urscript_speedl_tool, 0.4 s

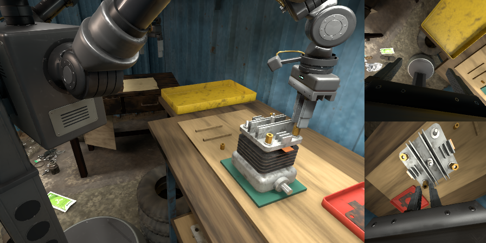R 284 244 452, 0 100 0, 1 0 100, 19. L -147 195 1024, 0 100 0, 80 0 -61, 110. Camera 1297, 0 48 88, 100 0 0

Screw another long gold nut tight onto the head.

speedl(in_tool([0.002, 0.000, -0.001, 0.00, 0.00, -2.02]), a=5) # right
rq_move(211) # right
speedl(in_tool([0.000, 0.000, 0.000, 0.00, 0.00, 0.00]), a=5) # left
rq_move(0) # left
